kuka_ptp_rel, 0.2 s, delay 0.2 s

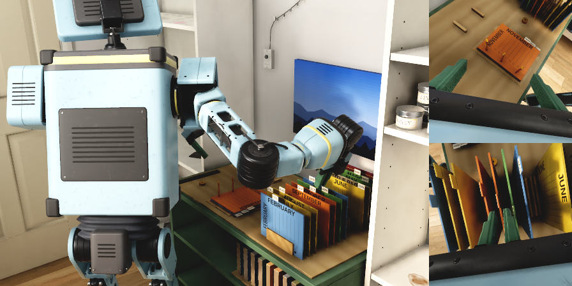R joints -53 24 82 108 -83 93 95, 15 -606 196, 32 26 -91, 63 -78 0, 12. L joints 82 -6 -86 74 -85 54 -45, 356 -246 177, -30 -65 -70, -91 41 1, 110. Torso joints 478. Base. Camera -1315 -407 817, 94 8 -34, 8 -100 -4

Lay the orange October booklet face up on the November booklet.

R: PTP_REL {A1 1.85, A2 -0.44, A3 -4.04, A4 -1.87, A5 -2.62, A6 -2.57, A7 -2.09}
